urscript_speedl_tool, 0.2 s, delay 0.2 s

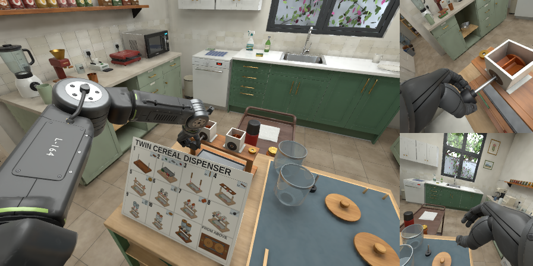R 518 201 245, -21 83 52, 70 -24 67, 27, tips 13 20 104, 20 59 106, 5 59 106, -9 33 56, -18 32 50. L -23 466 554, 34 94 5, 79 -26 -56, 27, tips 13 -18 104, 19 -59 105, 4 -56 105, -9 -36 47, -18 -35 43. Base. Head 25 36. Camera 655, 0 59 81, 100 0 0

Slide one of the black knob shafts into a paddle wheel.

speedl(in_tool([0.000, 0.000, 0.000, 0.00, 0.00, 0.00]), a=5) # right
rq_move(171) # right
set_thumb([0.000, 0.000, 0.000]) # right
set_index([0.000, 0.000, 0.000]) # right
set_middle([0.000, 0.000, 0.000]) # right
set_ring([0.000, 0.000, 0.000]) # right
set_little([0.000, 0.000, 0.000]) # right
speedl(in_tool([0.000, 0.000, 0.000, 0.00, 0.00, 0.00]), a=5) # left
rq_move(217) # left
set_thumb([0.000, 0.000, 0.000]) # left
set_index([0.000, 0.000, 0.000]) # left
set_middle([0.000, 0.000, 0.000]) # left
set_ring([0.000, 0.000, 0.000]) # left
set_little([0.000, 0.000, 0.000]) # left
set_base([0.000, 0.000, 0.00])
set_head([0.00, 0.00])
